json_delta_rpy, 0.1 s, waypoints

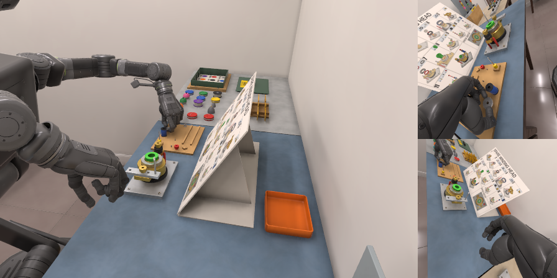R 431 -288 163, 0 0 -100, 83 56 0, 22, tips 15 28 125, 24 65 125, 6 65 126, -10 40 66, -21 39 59. L 491 261 14, 1 0 -100, -49 87 0, 12, tips 18 -28 106, 18 -65 108, 6 -44 64, -10 -41 58, -22 -41 52. Base. Camera 619 -703 533, 2 87 -50, 100 -1 3

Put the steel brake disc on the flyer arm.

{"right": {"position": {"x": 0.3, "y": -0.2, "z": -0.1}, "thumb": {"thumb_x": 0.2, "thumb_y": 0.1, "thumb_z": 0.0}, "index": {"index_x": -0.1, "index_y": -1.3, "index_z": -0.4}, "middle": {"middle_x": -1.0, "middle_y": 0.0, "middle_z": 0.0}, "ring": {"ring_x": -0.1, "ring_y": 0.1, "ring_z": -0.9}, "little": {"little_x": -0.9, "little_y": 0.5, "little_z": -1.2}}, "left": {"position": {"x": 7.8, "y": -2.4, "z": 16.4}, "rotation": {"roll": 0.1, "pitch": 0.1, "yaw": -0.1}, "grip": 0.08, "thumb": {"thumb_x": -0.6, "thumb_y": -0.6, "thumb_z": -1.4}, "index": {"index_x": 0.7, "index_y": 3.7, "index_z": -1.7}, "middle": {"middle_x": 0.0, "middle_y": -0.4, "middle_z": -0.2}, "ring": {"ring_x": -0.5, "ring_y": -0.4, "ring_z": -0.4}, "little": {"little_x": 0.7, "little_y": 1.1, "little_z": 0.9}}, "base": {"forward": 0.3, "left": 0.2, "turn_left": 0.0}}
